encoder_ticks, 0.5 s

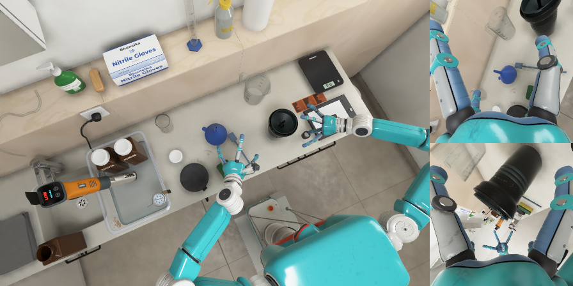R joints 93 82 -91 113 125 -18 -116, 531 -191 172, 49 72 -50, -83 56 0, 126, tips 0 -92 110, 92 0 111, 0 92 111, -92 0 111. L joints 125 76 -104 121 -106 31 -36, 523 141 274, 69 -49 -53, -59 -81 0, 126, tips 0 73 123, 96 0 109, 0 -73 123, -96 0 108. Torso joints 374. Camera 403 285 1150, 21 -9 -97, -40 -92 0
3110,2982,1015,3332,3467,1839,726,126,0,-92,110,92,0,111,0,92,111,-92,0,111,3466,2911,868,3422,847,2403,1639,126,0,73,123,96,0,109,0,-73,123,-96,0,108,374

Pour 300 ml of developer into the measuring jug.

3158,2823,923,3236,3410,1922,804,126,0,-92,110,92,0,110,0,92,110,-92,0,110,3470,2911,869,3420,855,2404,1633,126,0,74,122,96,0,109,0,-73,124,-96,0,108,372
